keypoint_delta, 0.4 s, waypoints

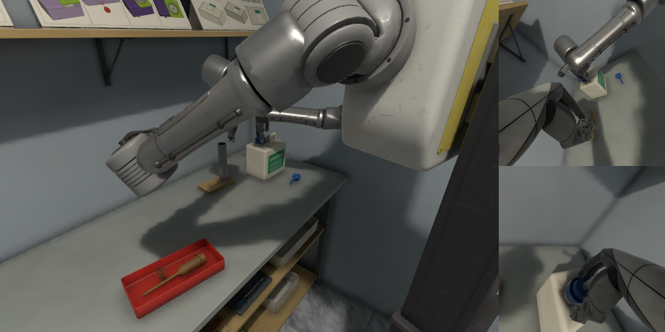R 52 431 1181, 1 100 0, -2 0 100, 59, tips 13 13 134, 26 88 136, 7 89 136, -11 43 71. L -59 296 868, -10 99 3, -26 0 -97, 8, tips 16 -33 134, 17 -67 136, 7 -47 76, -11 -44 68. Base. Camera 629, 0 44 90, 100 0 0

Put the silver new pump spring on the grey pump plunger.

R500437502503499498495500497t500500500i500501500m500500500r500500500 L500500500501501508497501492t501492498i501508498m500500497r500500497
